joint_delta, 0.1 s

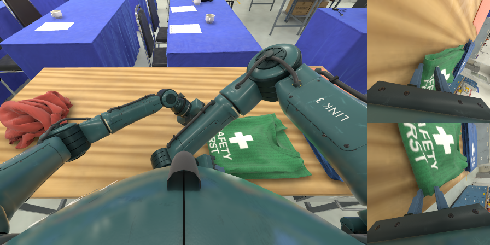R joints 88 -7 -127 109 89 -102 113, 274 -107 834, 14 -73 -67, 2 -68 74, 28. L joints 53 16 -71 77 87 -51 43, 477 -98 832, 0 -75 -66, 0 -66 75, 28. Torso joints 393. Base. Head 0 52. Camera 104 0 1314, 62 0 -79, 0 -100 0

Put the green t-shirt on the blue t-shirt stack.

R499504496503496503501497 L498494499492499502496497 B500500500 E500500
